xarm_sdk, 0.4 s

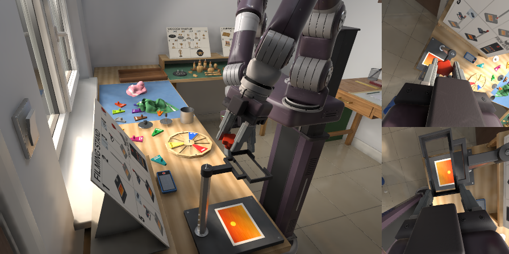R 314 259 267, 0 34 -94, 100 1 0, 68. L 408 360 375, 31 -5 -95, 37 -91 17, 38. Base. Camera 657 814 688, -28 -83 -48, -95 30 4
right.set_servo_cartesian([314.2, 258.6, 266.7, 180.0, -20.1, 90.4])
right.set_gripper_position(612)
left.set_servo_cartesian([407.6, 359.5, 374.8, 169.9, -15.2, 24.5])
left.set_gripper_position(343)
base.move(0.0, 0.0, 0.0)

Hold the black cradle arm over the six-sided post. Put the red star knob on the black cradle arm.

right.set_servo_cartesian([314.3, 258.7, 266.8, 180.0, -20.1, 90.4])
right.set_gripper_position(520)
left.set_servo_cartesian([446.8, 322.7, 337.2, 178.8, -20.2, 0.1])
left.set_gripper_position(255)
